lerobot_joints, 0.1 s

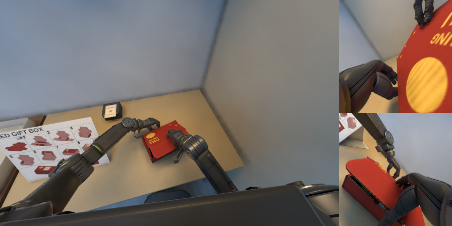R joints -10 13 -28 130 3 -71 7, 377 -54 939, 10 5 -99, 89 45 11, 81, tips 13 -13 102, 18 89 104, 3 90 105, -10 90 102, -23 88 86. L joints 34 23 -55 62 107 -38 -65, 526 32 845, -3 -43 -90, -51 78 -36, 13, tips 12 -26 104, 17 -52 105, 4 -52 105, -10 -53 102, -23 -55 92. Torso joints 852. Base. Head -6 52. Camera 128 -7 1514, 61 -7 -79, -11 -99 0
{"right_j1.pos": -9.8, "right_j2.pos": 13.4, "right_j3.pos": -28.3, "right_j4.pos": 129.7, "right_j5.pos": 2.7, "right_j6.pos": -71.5, "right_j7.pos": 6.6, "right_grip.pos": 100, "right_thumb_x.pos": 13.0, "right_thumb_y.pos": -13.1, "right_thumb_z.pos": 102.3, "right_index_x.pos": 17.9, "right_index_y.pos": 89.4, "right_index_z.pos": 104.0, "right_middle_x.pos": 2.9, "right_middle_y.pos": 90.2, "right_middle_z.pos": 105.1, "right_ring_x.pos": -10.3, "right_ring_y.pos": 89.7, "right_ring_z.pos": 101.8, "right_little_x.pos": -23.4, "right_little_y.pos": 87.8, "right_little_z.pos": 85.7, "left_j1.pos": 33.9, "left_j2.pos": 23.0, "left_j3.pos": -55.0, "left_j4.pos": 61.8, "left_j5.pos": 106.7, "left_j6.pos": -38.3, "left_j7.pos": -65.1, "left_grip.pos": 16, "left_thumb_x.pos": 12.2, "left_thumb_y.pos": -26.4, "left_thumb_z.pos": 104.0, "left_index_x.pos": 17.4, "left_index_y.pos": -51.9, "left_index_z.pos": 105.2, "left_middle_x.pos": 3.6, "left_middle_y.pos": -52.3, "left_middle_z.pos": 105.3, "left_ring_x.pos": -10.3, "left_ring_y.pos": -52.6, "left_ring_z.pos": 102.1, "left_little_x.pos": -22.7, "left_little_y.pos": -54.6, "left_little_z.pos": 92.1, "t1.pos": 851.5, "forward.pos": 0.0, "left.pos": 0.0, "turn_left.pos": 0.0, "pan.pos": -6.1, "tilt.pos": 52.0}

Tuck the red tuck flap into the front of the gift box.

{"right_j1.pos": -13.7, "right_j2.pos": 15.7, "right_j3.pos": -27.9, "right_j4.pos": 129.2, "right_j5.pos": 1.5, "right_j6.pos": -59.5, "right_j7.pos": 7.4, "right_grip.pos": 100, "right_thumb_x.pos": 13.1, "right_thumb_y.pos": -9.6, "right_thumb_z.pos": 103.7, "right_index_x.pos": 17.9, "right_index_y.pos": 89.4, "right_index_z.pos": 104.7, "right_middle_x.pos": 3.0, "right_middle_y.pos": 90.1, "right_middle_z.pos": 105.1, "right_ring_x.pos": -10.2, "right_ring_y.pos": 89.8, "right_ring_z.pos": 101.8, "right_little_x.pos": -23.4, "right_little_y.pos": 87.4, "right_little_z.pos": 86.5, "left_j1.pos": 34.0, "left_j2.pos": 23.0, "left_j3.pos": -55.1, "left_j4.pos": 61.8, "left_j5.pos": 106.7, "left_j6.pos": -38.3, "left_j7.pos": -64.9, "left_grip.pos": 17, "left_thumb_x.pos": 13.3, "left_thumb_y.pos": -26.3, "left_thumb_z.pos": 104.1, "left_index_x.pos": 17.5, "left_index_y.pos": -52.3, "left_index_z.pos": 105.7, "left_middle_x.pos": 3.6, "left_middle_y.pos": -52.6, "left_middle_z.pos": 105.3, "left_ring_x.pos": -10.6, "left_ring_y.pos": -52.6, "left_ring_z.pos": 102.6, "left_little_x.pos": -22.7, "left_little_y.pos": -54.6, "left_little_z.pos": 92.1, "t1.pos": 851.1, "forward.pos": 0.0, "left.pos": 0.0, "turn_left.pos": 0.0, "pan.pos": -6.3, "tilt.pos": 52.0}
